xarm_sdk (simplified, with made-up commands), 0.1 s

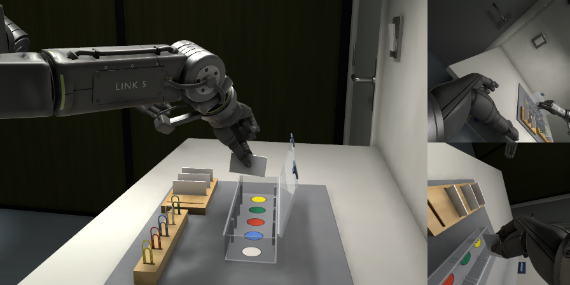R 643 -95 92, 49 3 -87, -2 100 2, 0, tips 13 35 104, 20 47 106, 6 45 105, -8 36 48, -18 35 44. L 400 287 128, 34 -94 -8, -85 -34 41, 81, tips 13 10 103, 18 -89 104, 3 -89 105, -11 -90 102, -24 -88 86. Base. Camera 641 -791 302, -7 97 -25, 100 7 -1
right.set_servo_cartesian([642.7, -95.2, 91.9, 178.5, 29.7, -179.6])
right.set_gripper_position(0)
right.move_thumb(13.0, 34.9, 104.4)
right.move_index(19.8, 46.6, 105.6)
right.move_middle(5.9, 45.3, 105.3)
right.move_ring(-8.2, 35.5, 48.2)
right.move_little(-18.1, 34.9, 43.6)
left.set_servo_cartesian([400.0, 286.8, 127.6, 101.7, -65.3, 9.1])
left.set_gripper_position(850)
left.move_thumb(12.6, 10.3, 103.3)
left.move_index(17.8, -89.0, 104.3)
left.move_middle(3.3, -89.5, 105.3)
left.move_ring(-10.6, -90.1, 102.1)
left.move_little(-23.7, -87.9, 85.8)
base.move(0.0, 0.0, 0.0)

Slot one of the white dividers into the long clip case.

right.set_servo_cartesian([655.8, -93.5, 83.1, 178.2, 29.6, -179.4])
right.move_thumb(13.7, 43.5, 101.2)
right.move_index(19.6, 42.6, 104.3)
right.move_middle(5.3, 40.4, 103.2)
right.move_ring(-8.5, 36.3, 46.9)
right.move_little(-17.8, 35.1, 43.2)
left.set_servo_cartesian([399.6, 286.5, 127.9, 101.7, -65.4, 9.1])
base.move(0.0, 0.1, 0.0)
